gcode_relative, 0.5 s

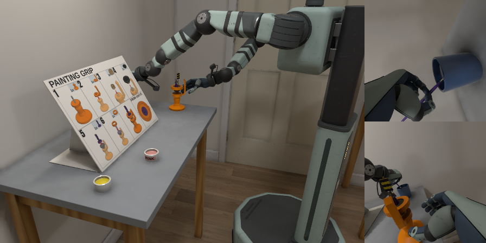R 522 159 879, 18 88 -44, 98 -21 -2, 46, tips 13 10 105, 17 68 106, 3 68 105, -11 69 102. L 742 363 894, 48 58 -66, -84 51 -17, 0, tips 15 -31 91, 16 -44 92, 6 -38 53, -9 -36 47. Base. Camera -244 1151 1258, 57 -72 -40, -78 -62 0

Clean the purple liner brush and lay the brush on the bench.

T1 G91 G1 X0.0 Y0.0 Z0.0 A0.0 B0.0 C0.0 S45.9
T2 G91 G1 X4.7 Y-0.4 Z33.8
